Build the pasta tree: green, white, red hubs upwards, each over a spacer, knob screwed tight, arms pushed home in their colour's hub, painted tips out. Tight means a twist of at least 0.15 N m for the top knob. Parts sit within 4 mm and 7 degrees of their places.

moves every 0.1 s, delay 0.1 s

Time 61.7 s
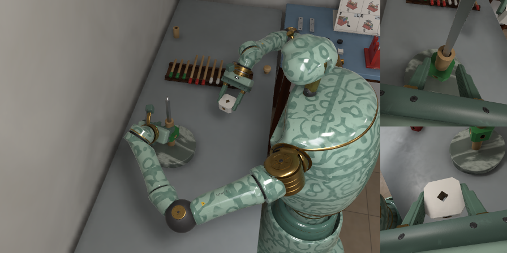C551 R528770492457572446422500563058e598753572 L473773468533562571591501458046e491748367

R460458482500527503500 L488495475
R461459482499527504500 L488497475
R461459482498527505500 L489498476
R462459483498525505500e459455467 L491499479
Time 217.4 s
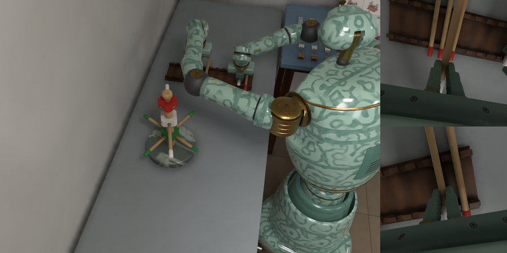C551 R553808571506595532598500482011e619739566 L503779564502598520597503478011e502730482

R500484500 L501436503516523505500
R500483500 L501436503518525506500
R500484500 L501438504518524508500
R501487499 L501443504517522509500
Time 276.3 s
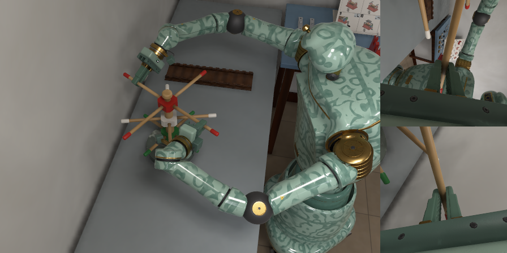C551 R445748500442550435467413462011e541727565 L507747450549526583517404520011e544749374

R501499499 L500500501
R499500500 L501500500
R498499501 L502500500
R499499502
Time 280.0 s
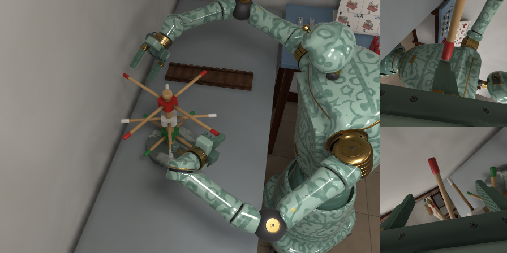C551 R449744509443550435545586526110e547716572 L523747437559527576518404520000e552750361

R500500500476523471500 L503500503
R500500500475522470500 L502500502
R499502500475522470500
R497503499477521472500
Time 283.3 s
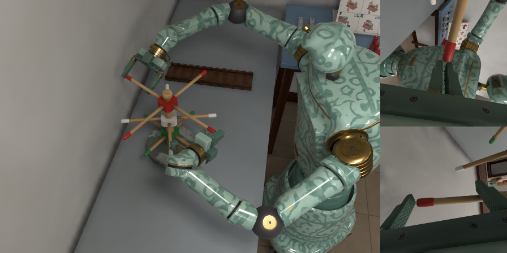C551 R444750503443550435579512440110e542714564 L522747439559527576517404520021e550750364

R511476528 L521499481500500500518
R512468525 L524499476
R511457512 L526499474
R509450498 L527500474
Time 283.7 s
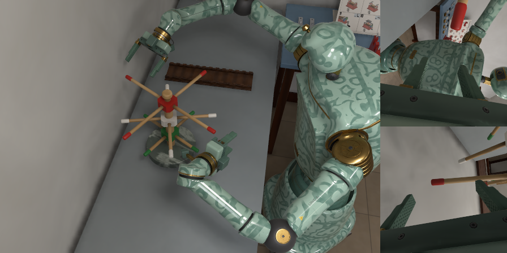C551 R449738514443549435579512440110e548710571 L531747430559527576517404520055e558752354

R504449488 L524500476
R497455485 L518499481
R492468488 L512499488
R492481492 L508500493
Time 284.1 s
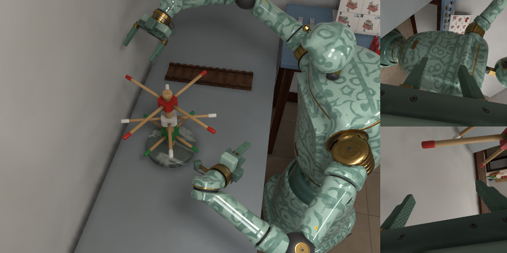C551 R449717509443550435579512440110e549700566 L540747421559527576517404520055e568751345

R495491496 L504500497
hold
hold
hold
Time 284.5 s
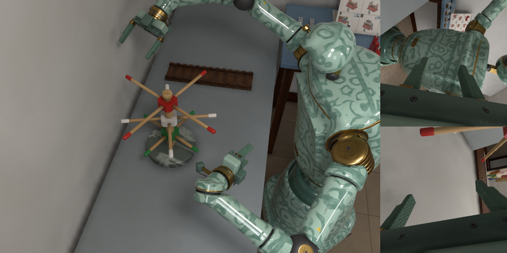C551 R447714508443550435579512440110e547698562 L542747420559527576517404520055e570751343

hold
R501499500
hold
hold
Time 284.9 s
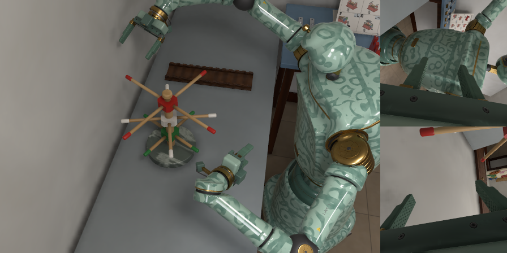C551 R447714508443550435579512440110e547698562 L542747420559527576517404520055e570751343

hold
hold
hold
hold
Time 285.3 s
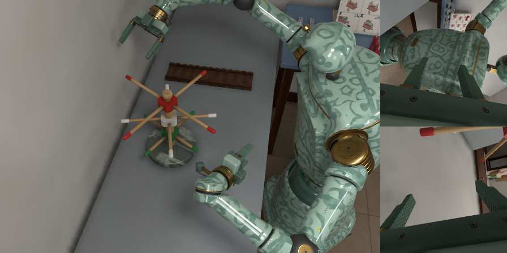C551 R447714508443550435579512440110e547698562 L542747420559527576517404520055e570751343

done
